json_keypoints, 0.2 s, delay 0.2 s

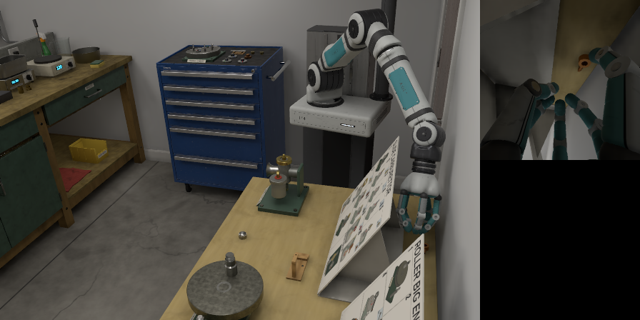R 582 474 79, 49 6 -87, 45 84 31, 17, tips 0 -16 147, 73 -24 147, 10 13 147, -10 13 147, -16 -5 147. Base. Camera 1642 635 831, -74 -49 -46, -53 85 -7
{"arm": {"points": [523.0, 467.0, 183.0, 573.8, 458.6, 73.1, 590.3, 489.5, 84.6], "thumb": [0.0, -16.5, 147.0], "index": [72.6, -23.9, 146.9], "middle": [9.5, 13.4, 147.1], "ring": [-9.6, 13.3, 147.1], "little": [-16.0, -5.1, 146.9]}, "base": [0.0, 0.0, 0.000]}

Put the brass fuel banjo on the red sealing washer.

{"arm": {"points": [554.6, 475.4, 173.3, 606.4, 467.1, 63.8, 622.8, 497.8, 75.4], "thumb": [0.0, -16.8, 147.4], "index": [72.4, -23.9, 147.0], "middle": [10.0, 13.9, 147.4], "ring": [-9.6, 13.2, 147.1], "little": [-16.5, -5.2, 147.0]}, "base": [0.0, -0.2, 0.000]}
